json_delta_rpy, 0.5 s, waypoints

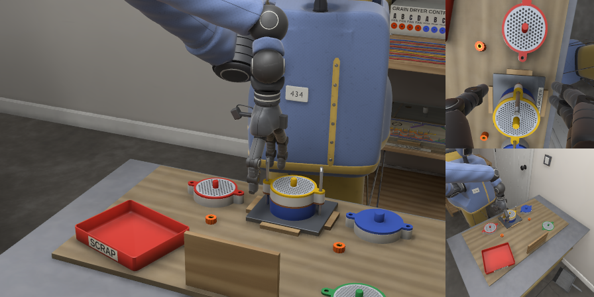R 540 -91 110, 1 -1 -100, -97 24 -1, 122, tips 0 -74 176, 15 71 178, -15 71 178. Base. Camera 2094 104 874, -90 -17 -41, -18 98 -1

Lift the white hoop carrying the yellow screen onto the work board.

{"arm": {"position": {"x": 18.7, "y": 70.6, "z": -10.8}, "rotation": {"roll": 0.4, "pitch": -0.1, "yaw": 0.0}, "grip": 0.81, "thumb": {"thumb_x": 0.0, "thumb_y": -0.7, "thumb_z": -0.1}, "index": {"index_x": 0.0, "index_y": 0.4, "index_z": -0.1}, "middle": {"middle_x": 0.0, "middle_y": 0.4, "middle_z": -0.1}}, "base": {"forward": 0.0, "left": -0.1, "turn_left": 0.0}}
